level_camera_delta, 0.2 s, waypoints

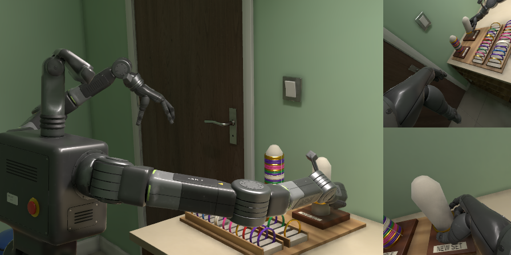R 394 605 1601, -22 59 77, 96 -1 28, 43, tips 15 7 124, 15 84 125, 6 45 63, -10 43 56, -22 42 51. L -144 397 1867, 0 100 0, -99 0 -10, 96, tips 15 12 123, 21 -106 124, 4 -106 125, -13 -107 122, -28 -104 102. Base. Camera 691, -1 22 98, 100 3 0

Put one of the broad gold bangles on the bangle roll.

R499527500496500499485t501512500i502487499m500499500r500500500l501499501 L500500500 B500500500
